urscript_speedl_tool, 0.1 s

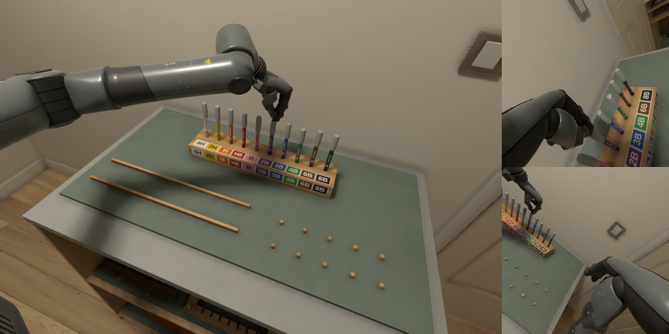R 345 228 164, 0 100 1, 33 -1 94, 96, tips 17 -13 122, 29 106 123, 6 107 125, -18 107 121. L 78 373 594, 3 100 8, -84 7 -55, 0, tips 15 -50 119, 24 -52 125, 6 -53 125, -14 -44 55. Base. Camera 562, 3 69 73, 100 -4 0

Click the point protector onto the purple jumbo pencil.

speedl(in_tool([0.000, 0.000, 0.000, 0.00, 0.00, 0.00]), a=5) # right
rq_move(0) # right
set_thumb([0.000, 0.000, 0.000]) # right
set_index([0.000, 0.000, 0.000]) # right
set_middle([0.000, 0.000, 0.000]) # right
set_ring([0.000, 0.000, 0.000]) # right
speedl(in_tool([0.005, -0.003, -0.021, 0.00, 0.00, 0.00]), a=5) # left
rq_move(255) # left
set_thumb([0.000, 0.000, 0.000]) # left
set_index([0.000, 0.000, 0.000]) # left
set_middle([0.000, 0.000, 0.000]) # left
set_ring([0.000, 0.000, 0.000]) # left
set_base([0.000, 0.000, 0.00])
